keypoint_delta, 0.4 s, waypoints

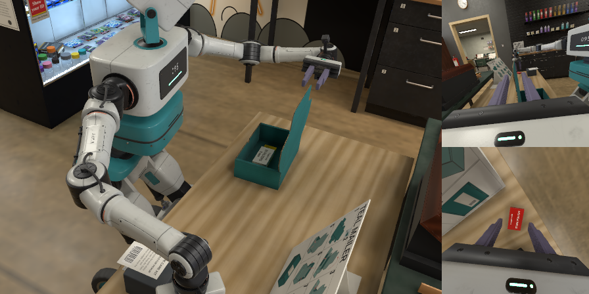R -33 878 500, 0 100 0, -95 0 -32, 73. L 324 668 1262, -41 0 -91, -91 0 41, 36. Base. Camera 939, 2 60 80, 100 -4 0

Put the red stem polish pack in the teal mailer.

R501514499500500501501500498 L500500500 B500500500
